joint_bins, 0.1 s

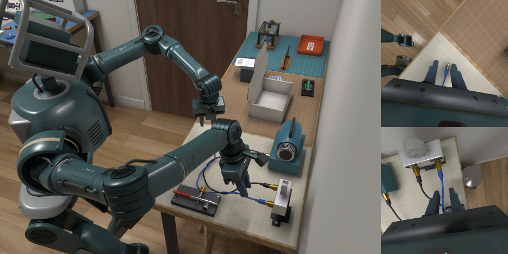R joints 121 43 -121 94 -85 75 77, 545 -270 961, 27 -14 -95, -50 -87 -1, 23. L joints 108 14 -111 81 -77 91 152, 501 93 919, 0 28 -96, 100 1 0, 30. Torso joints 316. Base. Camera 341 -828 1684, 8 76 -64, 99 -14 -4

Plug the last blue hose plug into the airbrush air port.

133 134 127 148 127 128 142 54 128 128 128 128 128 128 128 71 128 128 128 128
